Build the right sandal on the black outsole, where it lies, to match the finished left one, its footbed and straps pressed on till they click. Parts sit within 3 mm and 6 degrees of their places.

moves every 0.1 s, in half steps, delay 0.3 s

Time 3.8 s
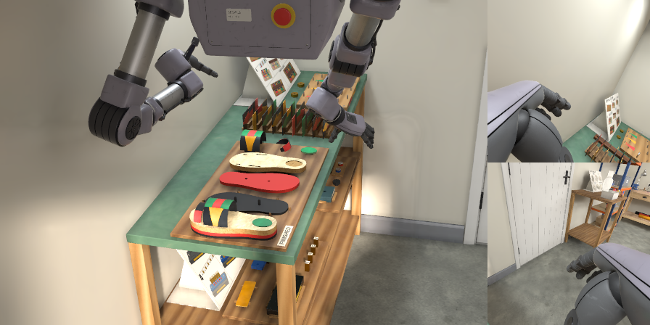C527 R570717710499590544600498506096t515488623i526605624m505606625r484606622l460602603e556620626 L459644690559553561565514426096t515512623i526395624m505394625r484394622l460398603e422629565

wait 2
R504498504504498500500
R509498507508496497500
R513496511512496495500
R518490518516494494500
R520488522519490492500
R522490522523484492500
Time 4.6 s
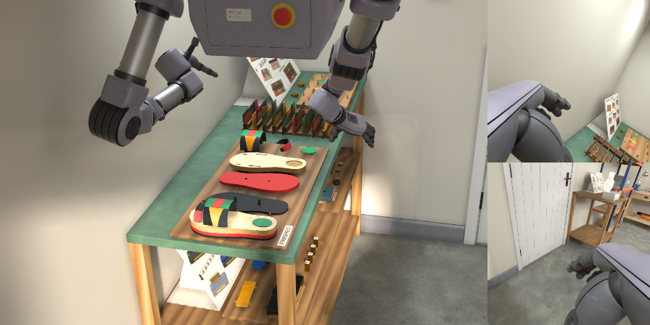C527 R571716711499589546600498507096t515488623i526605624m505606625r484606622l460602603e556622624 L459644690559553561565514426096t515512623i526395624m505394625r484394622l460398603e422629565

R519486528527480493500
R516488523528478495500
R512486523526474498500
R506488520524470498500
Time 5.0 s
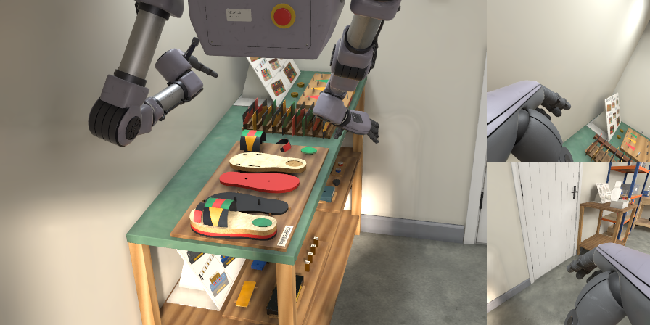C527 R575714716499582558599491514096t515488623i526605624m505606625r484606622l460602603e557622624 L459644690559553561565514426096t515512623i526395624m505394625r484394622l460398603e422629565

R499494512520464500500
R489496507515460507500
R480496506510458519500e510518477
R472494503503458532500e510514483
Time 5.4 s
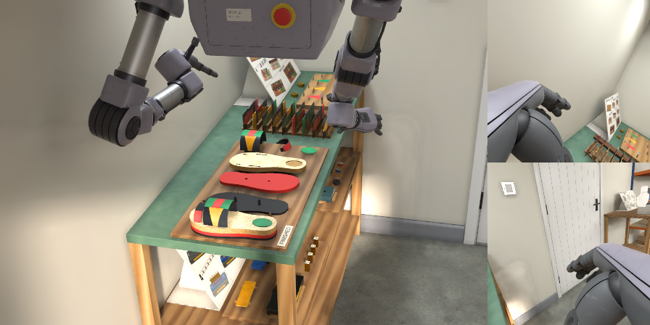C527 R577711721491571569595486528096t515488623i526605624m505606625r484606622l460602603e559625621 L459644690559553561565514426096t515512623i526395624m505394625r484394622l460398603e422629565

R472496497492462539500e510512483
R480504480478468538500e512514481
R492514463465476536500
R507522449453486531500
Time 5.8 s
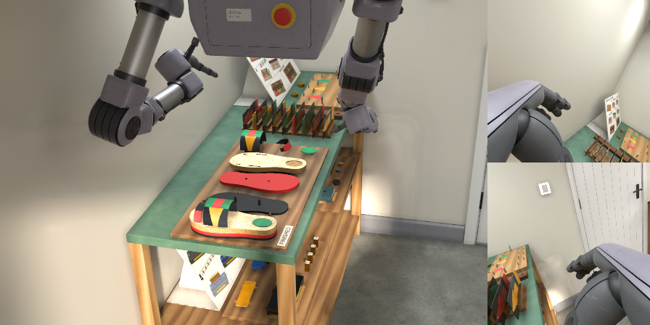C527 R572709723459561568582493556096t515488623i526605624m505606625r484606622l460602603e561628617 L459644690559553561565514426096t515512623i526395624m505394625r484394622l460398603e422629565

R526528435442498524500
R545526427437510514500
R561524420434522506500
R576518414433532496500
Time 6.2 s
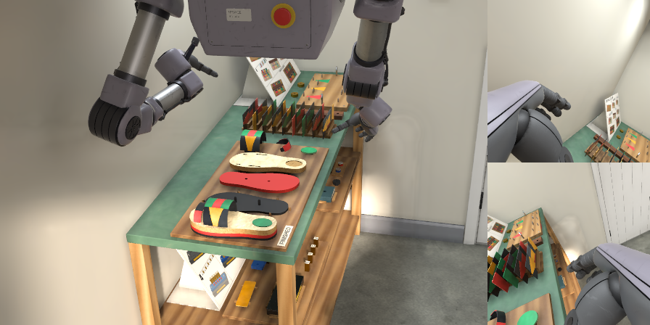C527 R568712715433560543569528567096t515488623i526605624m505606625r484606622l460602603e564631613 L459644690559553561565514426096t515512623i526395624m505394625r484394622l460398603e422629565

R590508411434540486500
R594496413440548480500
R594484415447552473500
R593472419455554466500
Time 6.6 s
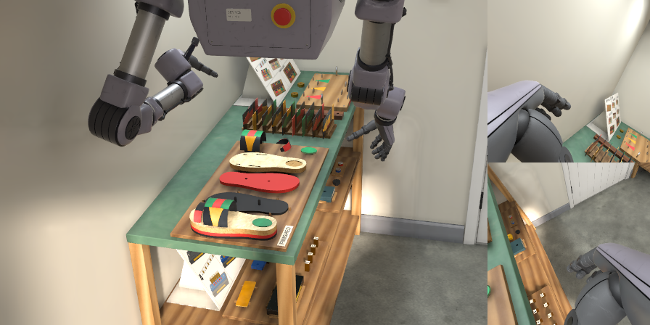C527 R581717697434571522574557536096t515488623i526605624m505606625r484606622l460602603e566633609 L459644690559553561565514426096t515512623i526395624m505394625r484394622l460398603e422629565

R589462423460554464500
R580456430468550463500
R568454437474546462500
R557454444479542466500
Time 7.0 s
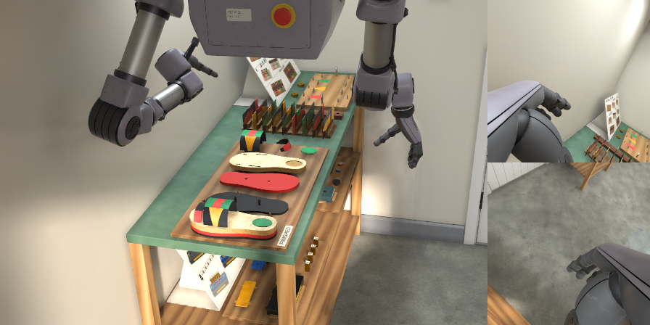C527 R602715679455589512587546484096t515488623i526605624m505606625r484606622l460602603e568635606 L459644690559553561565514426096t515512623i526395624m505394625r484394622l460398603e422629565

R546456453485536469500
R535464464489528473500
R522474474492520481500
R515482485495514488500
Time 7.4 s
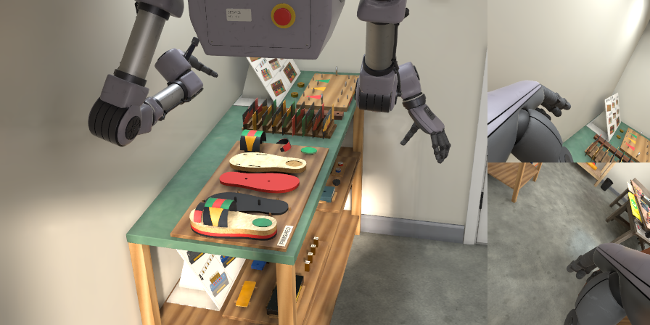C527 R618706665484599505583516447096t515488623i526605624m505606625r484606622l460602603e570636604 L459644690559553561565514426096t515512623i526395624m505394625r484394622l460398603e422629565

R507492493497506494500
hold
hold
hold
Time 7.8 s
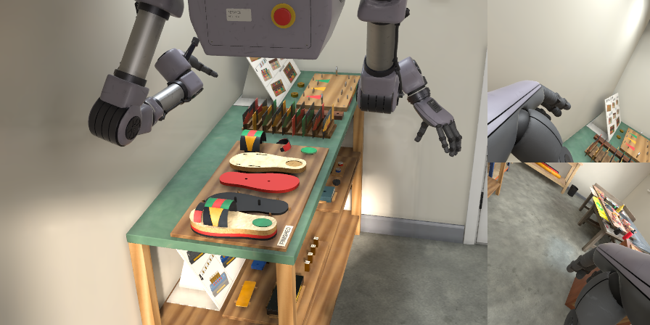C527 R624699659499600501575501434096t515488623i526605624m505606625r484606622l460602603e570636603 L459644690559553561565514426096t515512623i526395624m505394625r484394622l460398603e422629565

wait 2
Rr501489501l501498501
Rr504458494l505476507
Rr505437467l511447495
Rr503451447l512441467
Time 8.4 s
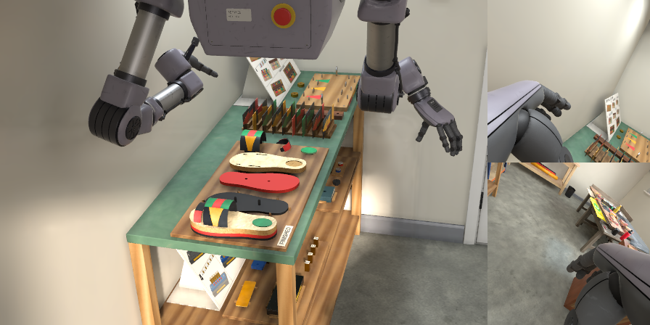C527 R624699658500600500574500433096t515488623i526605624m505606625r484606622l460602603e570636603 L459644690559553561565514426096t515512623i526395624m505394625r484394622l460398603e422629565

Rr501479458l507463454
Rr500497480l501491467
Rr500499493l499502486
Rr500500495l500501494
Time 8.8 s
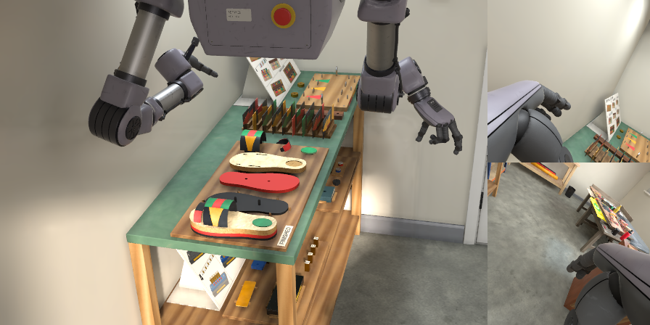C527 R624699658500600500574500433096t515488623i526605624m505606625r489540579l473540585e570636603 L459644690559553561565514426096t515512623i526395624m505394625r484394622l460398603e422629565

B500499501
B499497505
B498495511
B498492518
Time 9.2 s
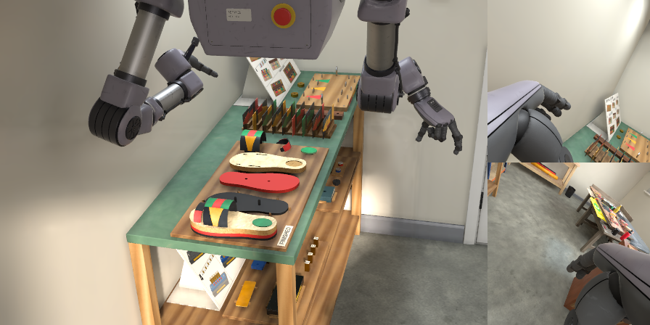C527 R624699658500600500574500433096t515488623i526605624m505606625r489539567l473538561e570636603 L459644690559553561565514426096t515512623i526395624m505394625r484394622l460398603e422629565

B497489524
B496485529
B495483535
B495480540
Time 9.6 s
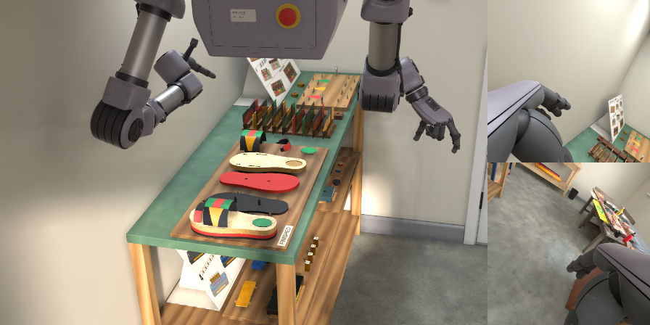C527 R623699661500600500577500436096t515488623i526605624m505606625r489540566l473538560e571636604 L456644687556553564568514428096t515512623i526395624m505394625r484394622l460398603e424629562

B495478544
B494475550
B493474554
B493471559
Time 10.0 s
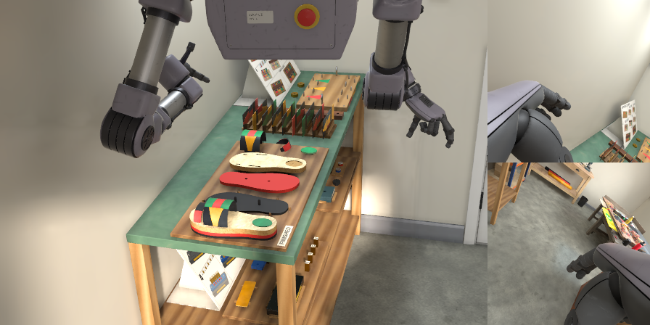C527 R621699668500600500582500443096t515488623i526605624m505606625r489540566l473538560e574636606 L452644679551553568574514434096t515512623i526395624m505394625r484394622l460398603e432629550

B493469563
B492467567
B492465572
B492464574
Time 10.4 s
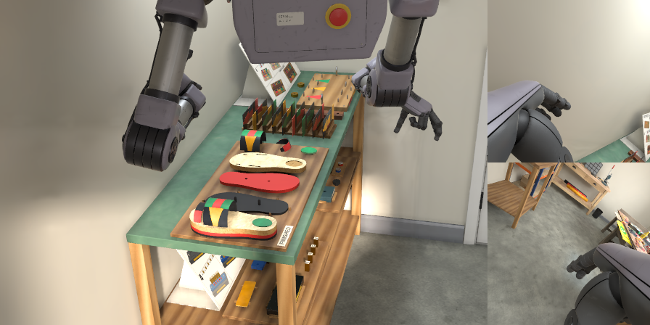C527 R613699680500600500591500459096t515488623i526605624m505606625r489540566l473538560e578636611 L446644661538553576585514448096t515512623i526395624m505394625r484394622l460398603e446629533

B491462577
B491459581
B491458584
B491458586
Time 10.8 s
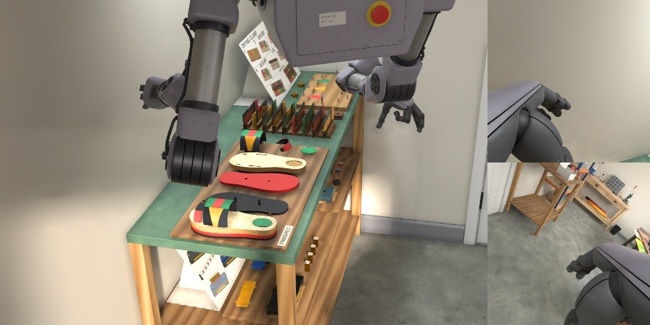C527 R604699691500600500597500476096t515488623i526605624m505606625r489540566l473538560e582636617 L442644642523553582592514465096t515512623i526395624m505394625r484394622l460398603e468629514

B490457588
B490456589
B491455589
B491455590
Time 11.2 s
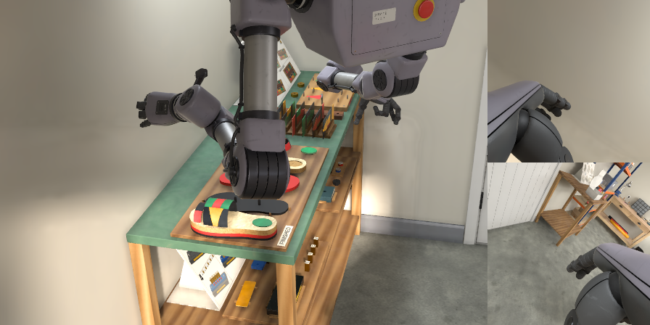C527 R586699704500600500600500503096t515488623i526605624m505606625r489540566l473538560e585636626 L444644613501553585599514491096t515512623i526395624m505394625r484394622l460398603e499629499

B491456589
B490456590
B490456590
B491456589
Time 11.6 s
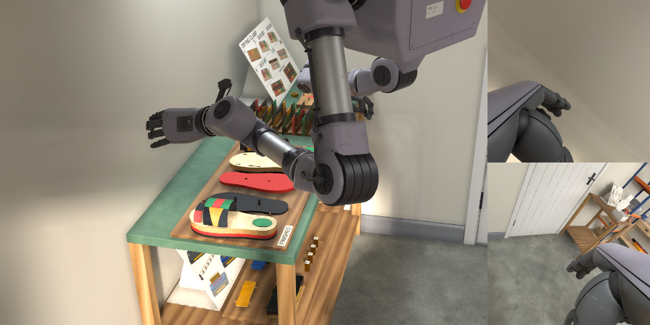C527 R567699712500600500596500528096t515488623i526605624m505606625r489540566l473538560e586636636 L453644587479553582598514516096t515512623i526395624m505394625r484394622l460398603e535629491

B491457587
B491458585
B491459582
B491460581
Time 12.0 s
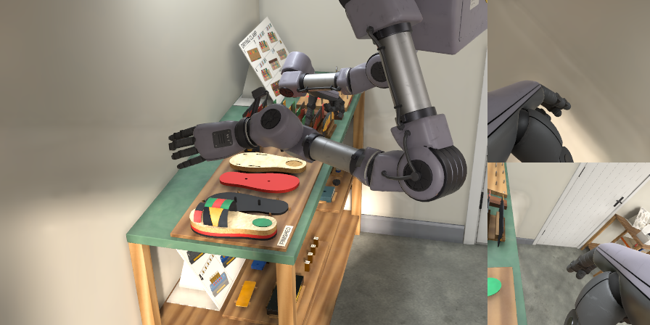C527 R546699714500600500585500552096t515488623i526605624m505606625r489540566l473538560e584636645 L468644564458553574590514541096t515512623i526395624m505394625r484394622l460398603e573629492

B491462577
B492464574
B492465571
B492467568
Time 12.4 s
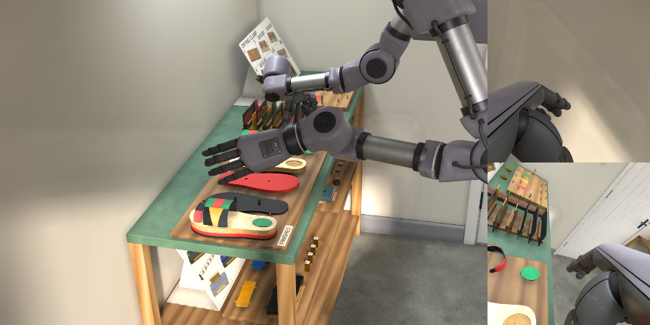C527 R527699712500600500571500571096t515488623i526605624m505606625r489540566l473538560e580636654 L487644548442553562578514561096t515512623i526395624m505394625r484394622l460398603e606629503

B492468564
B493471560
B494473554
B494476549
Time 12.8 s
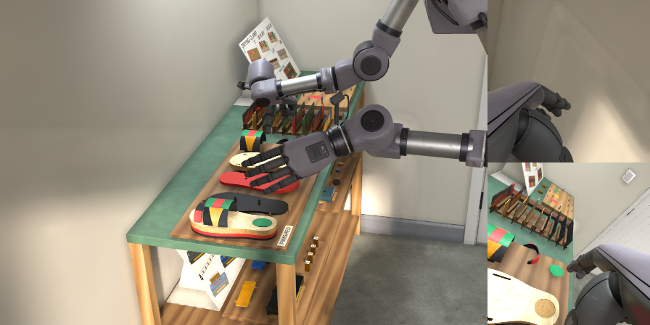C527 R512699706500600500555500584096t515488623i526605624m505606625r489540566l473538560e575636660 L506644537431553549564514576096t515512623i526395624m505394625r484394622l460398603e632629517

B494478545
B495481539
B496484533
B497486528
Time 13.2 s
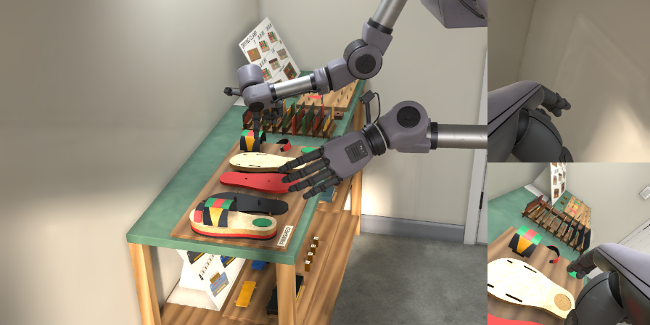C527 R501699699500600500541500591096t515488623i526605624m505606625r489540566l473538560e570636664 L521644532424553537551514585096t515512623i526395624m505394625r484394622l460398603e649629533

B497489523
B497492517
B498495511
hold
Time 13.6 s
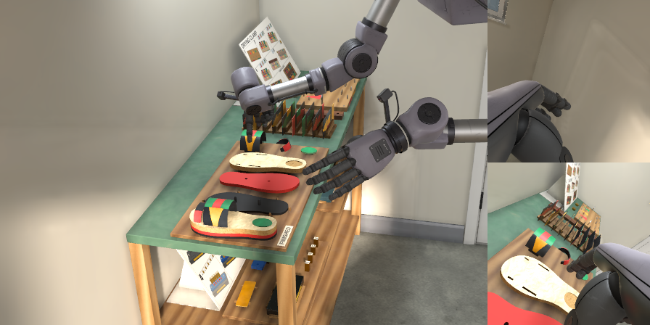C527 R495699695500600500532500595096t515488623i526605624m505606625r489540566l473538560e567636666 L530644530421553530543514589096t515512623i526395624m505394625r484394622l460398603e659629544

hold
hold
hold
hold
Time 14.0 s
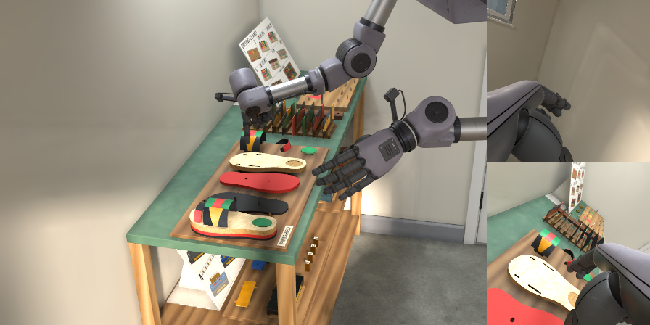C527 R493699693500600500530500595096t515488623i526605624m505606625r489540566l473538560e566636667 L533644529420553528540514590096t515512623i526395624m505394625r484394622l460398603e662629548

R500502500 L500502500
R500512500e500512500 L500512500e500512500
R500526500e500526500 L500526500e500526500
R500540500e500538500 L500540500e500538500
R500550500e498542500 L500550500e500542500
R500552500e498542500 L500552500e500544502
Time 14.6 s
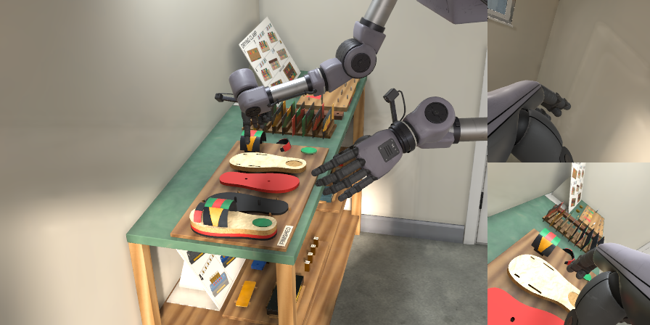C527 R493700693500600500530500595096t515488623i526605624m505606625r489540566l473538560e566636667 L533645529420553528541514590096t515512623i526395624m505394625r484394622l460398603e662630548

R500548500e500544500 L500548500e500544500
R500542500e500544500 L500542500e500542498
R500540500e500544500 L500542500e500544498
R500542500e500542500 L500542500e500542500
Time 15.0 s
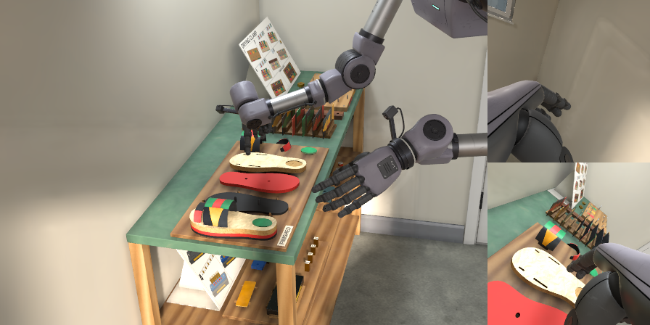C527 R493709693500600500530500595096t515488623i526605624m505606625r489540566l473538560e566645667 L533654529420553528541514590096t515512623i526395624m505394625r484394622l460398603e662638548

R500542500e500542500 L500542500e500542500
R500542500e500542500 L500542500e500542500
R500540500e500542500 L500540500e500542498
R500538500e502542500 L500538500e502542498
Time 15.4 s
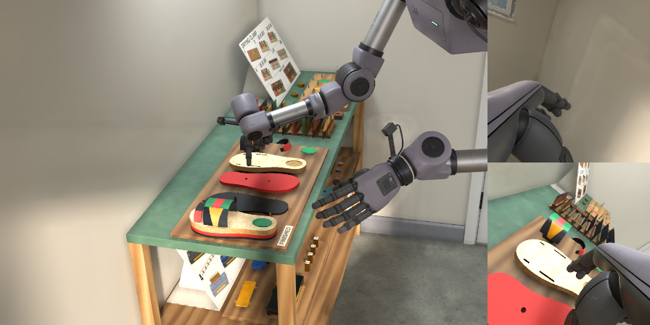C527 R493718693500600500530500595096t515488623i526605624m505606625r489540566l473538560e566654667 L533663529420553528541514590096t515512623i526395624m505394625r484394622l460398603e662647548

R500528500e504544500 L500528500e502540496
R500514500 L500514500
L500502500
hold
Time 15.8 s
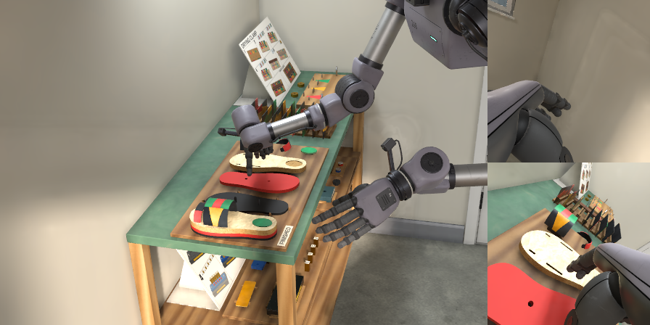C527 R493727693500600500530500595096t515488623i526605624m505606625r489540566l473538560e566663667 L533672529420553528541514590096t515512623i526395624m505394625r484394622l460398603e662656548

hold
hold
R498516498t500501500i500499500m500499500
R494532499t500504501m500498500l500500499
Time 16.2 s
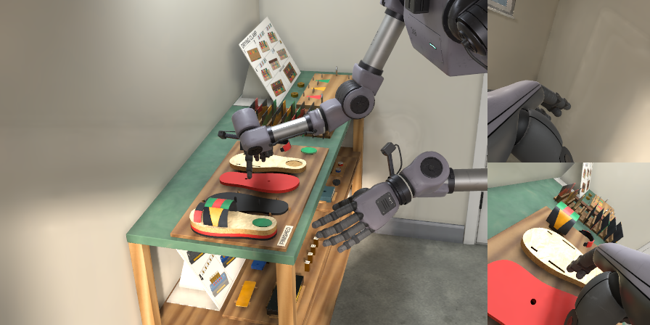C527 R493729693500600500530500595096t515488623i526605624m505606625r489540566l473538560e566666667 L533674529420553528541514590096t515512623i526395624m505394625r484394622l460398603e662659548

R494542499t500511503i500495502m500494501r500501498l500500498
R494544499500498500500t500499500i500500501m500499500r500501500l500500499
R498540500t500497499r500500501l500500501
R500528500l500500501
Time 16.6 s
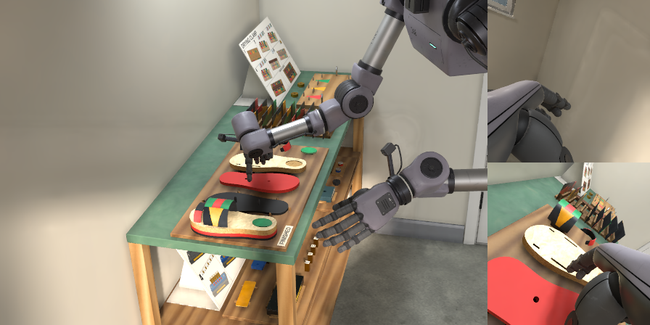C527 R493732693500600500530500595096t515489623i526604625m505605625r489540566l473538560e565665666 L533674529420553528541514590096t515512623i526395624m505394625r484394622l460398603e662659548

R500516500
hold
hold
hold
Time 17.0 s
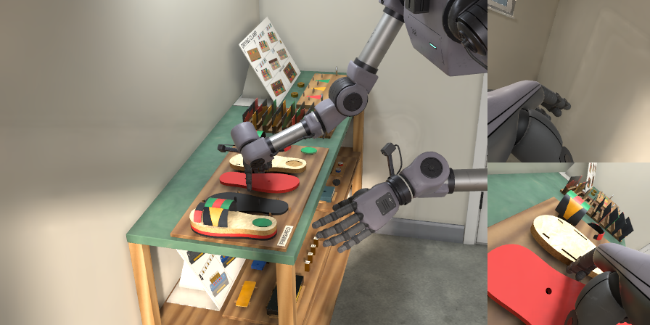C527 R492740693500600500529500596096t515490624i526603625m505604625r489540566l473538560e561663666 L533674529420553528541514590096t515512623i526395624m505394625r484394622l460398603e662659548

Rt500506501i500499500m500498500
Rt500509501i500496500m500495500
Ri500497500m500495500
Rt500506500i500501499m500495500
Rt500500501i501507498m500495500
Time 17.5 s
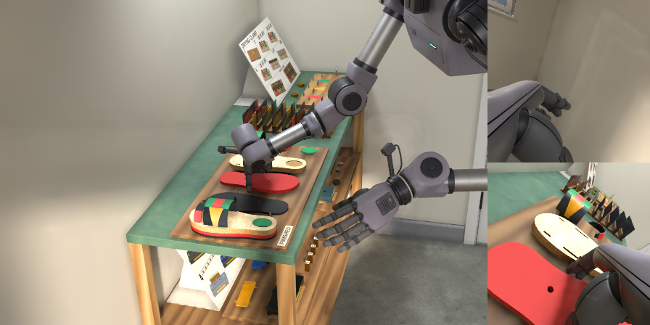C527 R492741693500600500529500596096t515491624i526602626m505604625r489540566l473538560e561663666 L533674529420553528541514590096t515512623i526395624m505394625r484394622l460398603e662659548

Rt500503500m500499500
Rt500510501i500503499m500497500r500500499l500500499
Rt500517501i500497501m500495500r500500497l500500497
R500498500t500518501i500494501m500490500
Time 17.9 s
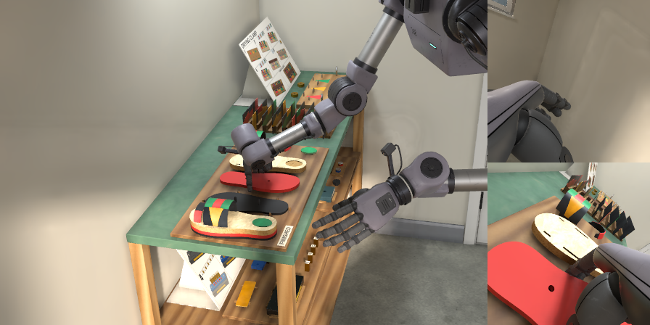C527 R492741693500600500529500596087t515496624i525597627m505599625r489540566l473538560e561663666 L533674529420553528541514590096t515512623i526395624m505394625r484394622l460398603e662659548

R500484500500494500500i500496501m500488501r500500497l500500498
R500468498500486500500i500496501r500500497l500500498
R500466496500468500500m500487501r500500497l500500498
R499470490500450500500m500487500r500500497l500500498
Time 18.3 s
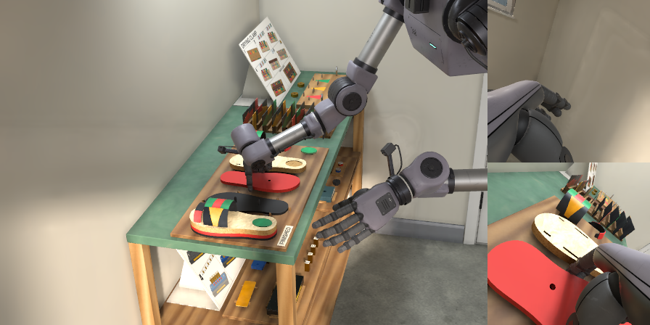C527 R492741693500600500529500596084t515500625i525598627m505600625r489540564l473538557e561663666 L533674529420553528541514590096t515512623i526395624m505394625r484394622l460398603e662659548

R501478486500440500500
R498480482500434500500r500501497l500501498
R498484480500434500500
R498486478500436500500
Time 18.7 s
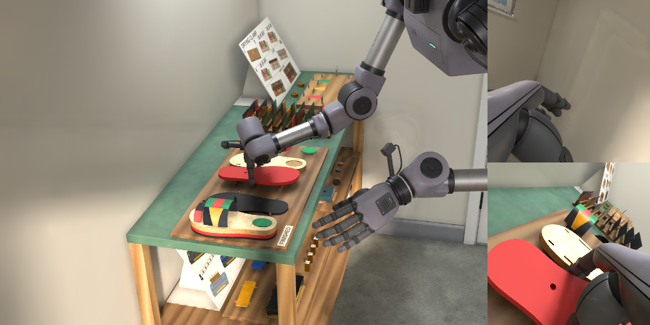C527 R492734692500600500508500600084t515500625i525598627m505600625r489540560l473538555e570667666 L533674529420553528541514590096t515512623i526395624m505394625r484394622l460398603e662659548

R500490478500434502500r500501498l500501498
R498492478500434502500
R498492476500434500500
R498492474500434500500 L500500500
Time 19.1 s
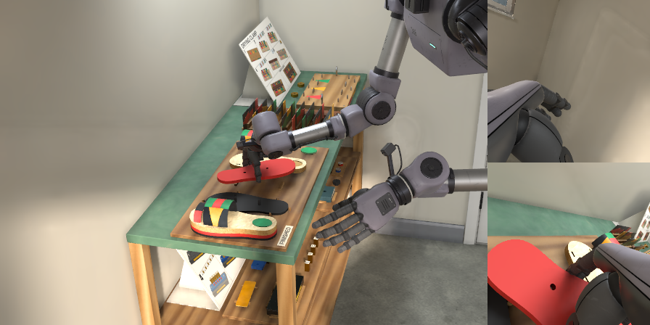C527 R492731688501600500462500592084t515500625i525598627m505600625r488541558l473539553e582671666 L533674529420553528541514590096t515512623i526395624m505394625r484394622l460398603e662659548

R498494474498434500500
R500496476498434500500
R498496476498434500500
R498496474500434500500
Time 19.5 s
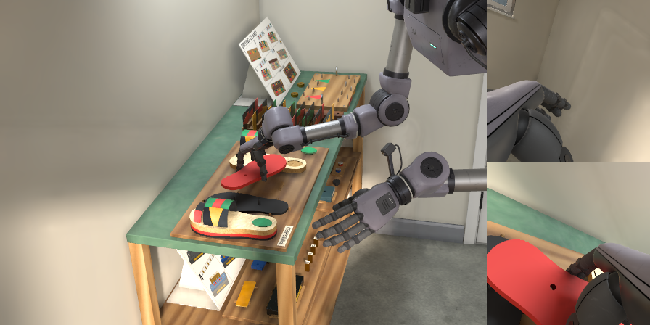C527 R491729683500600501424500565084t515500625i525598627m505600625r488542556l472539551e591673667 L533674529420553528541514590096t515512623i526395624m505394625r484394622l460398603e662659548

R498498474500434500500
R498500474498434500500
R498500474498434500500
R498500474498434498500
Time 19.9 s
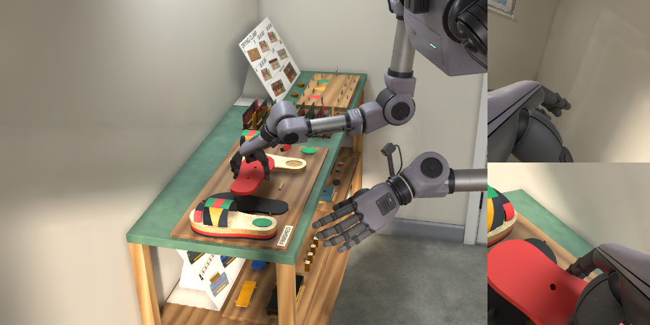C527 R491728677500600501403500522084t515500625i525598627m505600625r488542556l472539551e595674670 L533674529420553528541514590096t515512623i526395624m505394625r484394622l460398603e662659548

R498502474498434498500
R498504474498434498500
R498504474498434498500
R498506476498436498500
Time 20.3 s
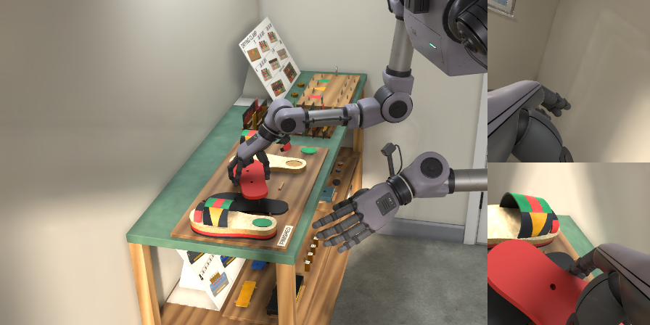C527 R491728672500600501403500476084t515500625i525598627m505600625r488542556l472539551e594674676 L533674529420553528541514590096t515512623i526395624m505394625r484394622l460398603e662659548

R498508476498434498500
R498510478498434498500
R498512480500438498500
R498514482500444498500
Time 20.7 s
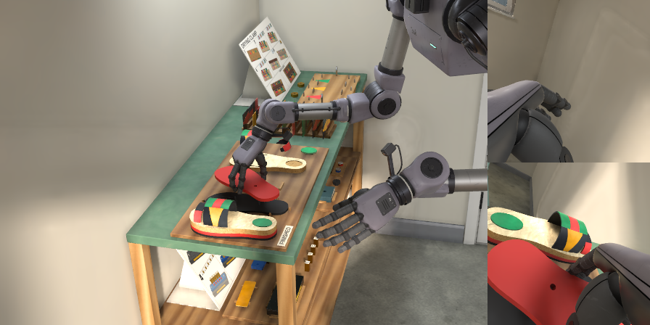C527 R490729667500600501425500434084t515500625i525598627m505600625r488542556l472539551e587673681 L533674529420553528541514590096t515512623i526395624m505394625r484394622l460398603e662659548

R499522488498460498500
R499526494498478498500
R502518498500490500500
R500506498
